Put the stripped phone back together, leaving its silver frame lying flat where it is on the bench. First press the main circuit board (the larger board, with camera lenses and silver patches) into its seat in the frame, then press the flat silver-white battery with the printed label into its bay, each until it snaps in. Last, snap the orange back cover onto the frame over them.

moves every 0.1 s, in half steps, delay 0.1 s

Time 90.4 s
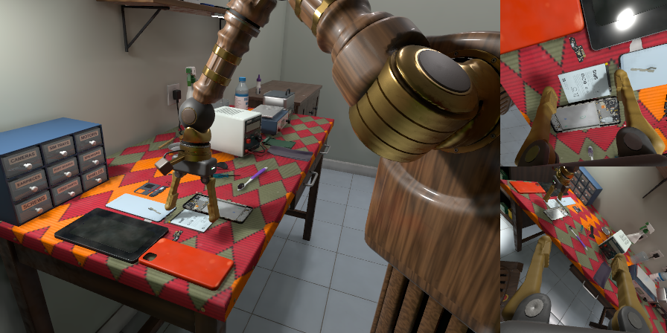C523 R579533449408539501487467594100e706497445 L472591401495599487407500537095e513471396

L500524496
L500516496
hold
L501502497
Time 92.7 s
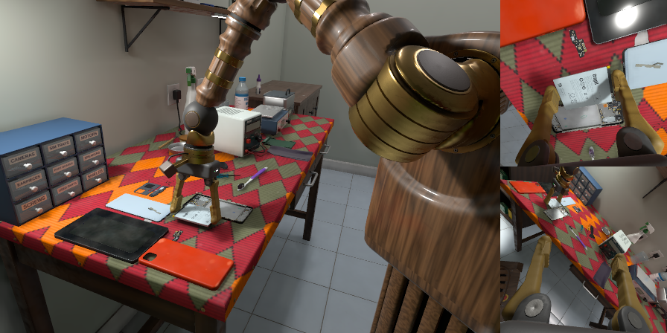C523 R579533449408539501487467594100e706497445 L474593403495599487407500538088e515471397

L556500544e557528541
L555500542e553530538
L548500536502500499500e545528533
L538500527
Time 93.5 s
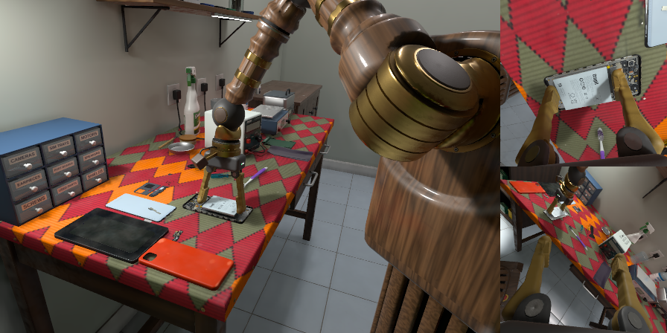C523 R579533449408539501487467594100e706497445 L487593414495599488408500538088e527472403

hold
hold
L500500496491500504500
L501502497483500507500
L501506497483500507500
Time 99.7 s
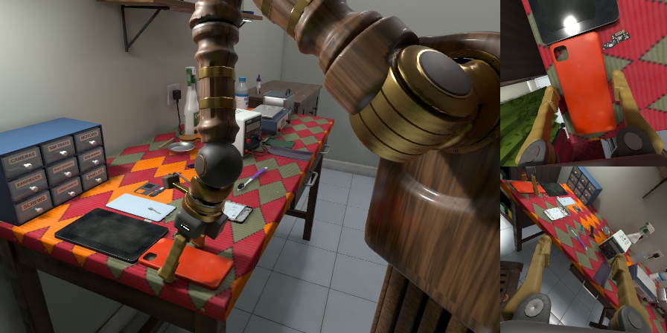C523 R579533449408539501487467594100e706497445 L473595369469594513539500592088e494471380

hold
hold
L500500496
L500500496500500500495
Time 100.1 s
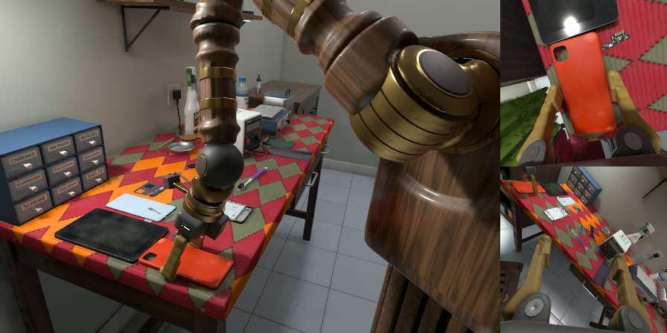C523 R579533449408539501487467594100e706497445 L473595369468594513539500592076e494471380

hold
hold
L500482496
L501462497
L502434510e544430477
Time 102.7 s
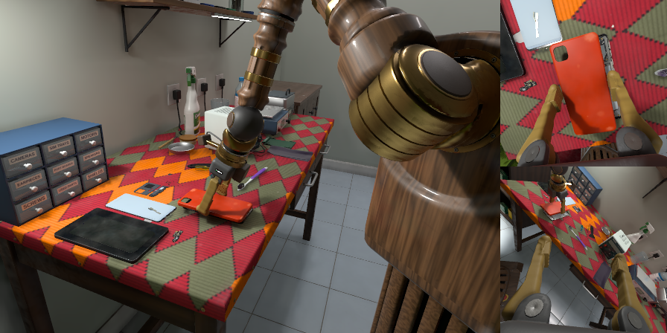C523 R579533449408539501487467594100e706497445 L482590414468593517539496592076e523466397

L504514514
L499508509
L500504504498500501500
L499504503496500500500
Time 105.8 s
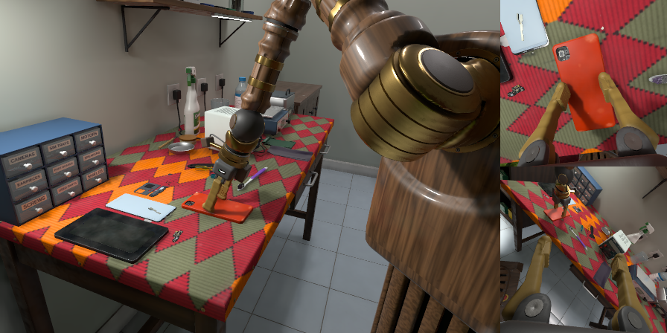C523 R579532449408539501487467593100e706497445 L483593419468594513538500592050e526469401

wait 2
L501514497
L501496497499500498503
L503468497
L506434493500500500521
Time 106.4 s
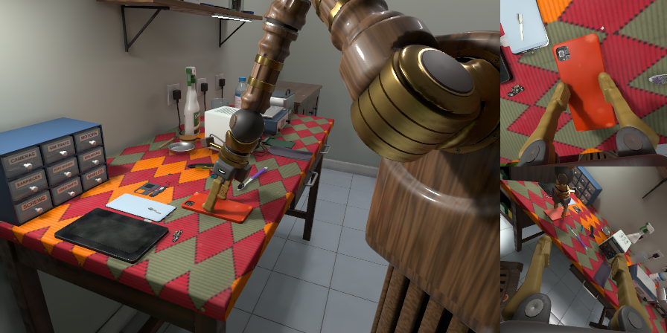C523 R579533449408539501487467594100e706497445 L483593419468594513538500592051e526469400

L514402481
L523388468501500502529
L530392459
L532404454500500500519
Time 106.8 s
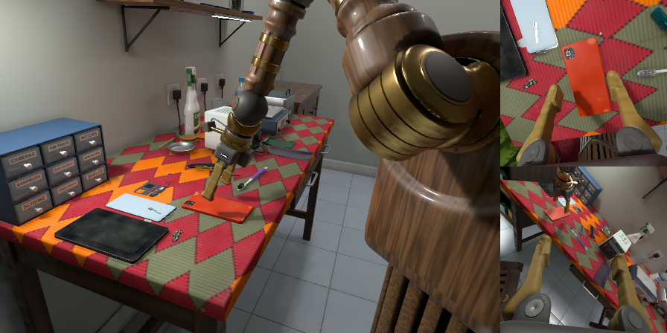C523 R579532449408539501487467594100e706497445 L485581417468594513538500592082e530458393

L530422457
L523442466
L515466478
hold
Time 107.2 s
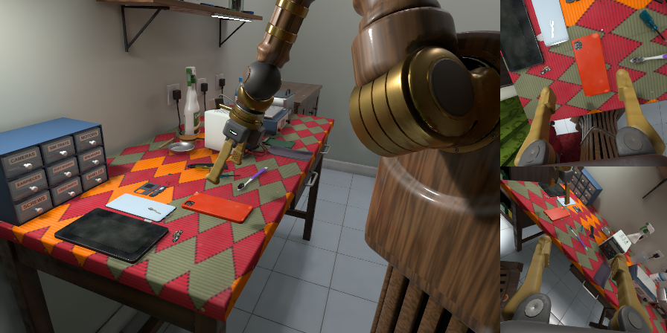C523 R579532449408539501487467593100e706497445 L489567411468594513538500592100e536447381

hold
hold
hold
L501498497
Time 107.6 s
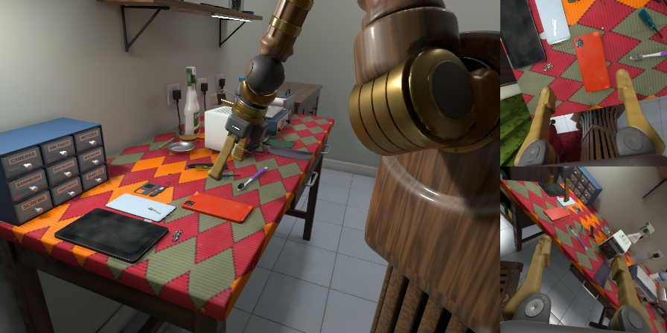C523 R579533449408539501487467594100e706497445 L490566410468594513538500592100e537445379

hold
hold
hold
hold
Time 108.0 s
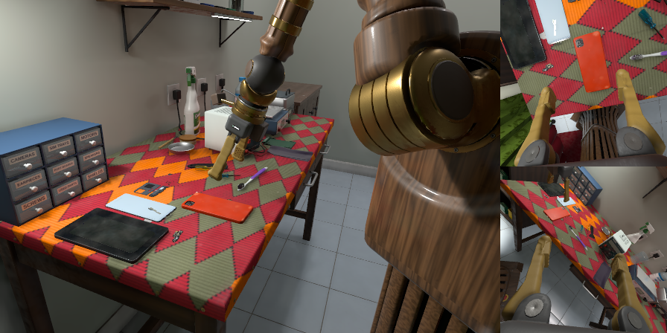C523 R579533449408539501487467594100e706497445 L490565410468594513538500592100e537445379

hold
hold
hold
hold
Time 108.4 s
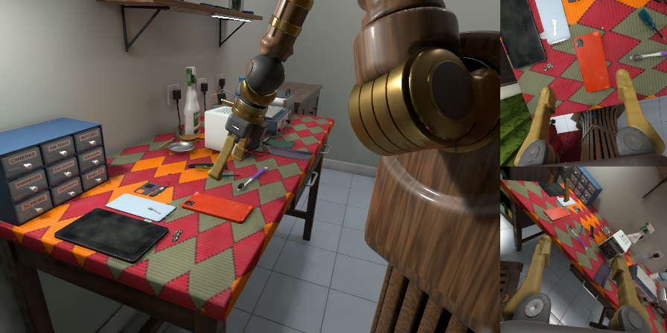C523 R579533449408539501487467594100e706497445 L490565410468594513538500592100e537445379

done
